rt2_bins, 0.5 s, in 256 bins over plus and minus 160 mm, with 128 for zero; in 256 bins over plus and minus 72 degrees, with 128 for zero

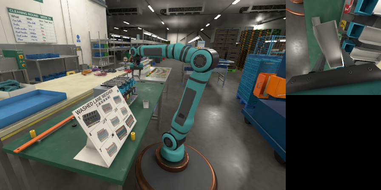R 468 209 266, 20 -2 -98, 8 100 0, 49. Base. Camera -708 437 531, 91 -23 -34, -24 -97 2

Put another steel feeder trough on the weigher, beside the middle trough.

0 194 170 133 128 128 187 164 128 128 128
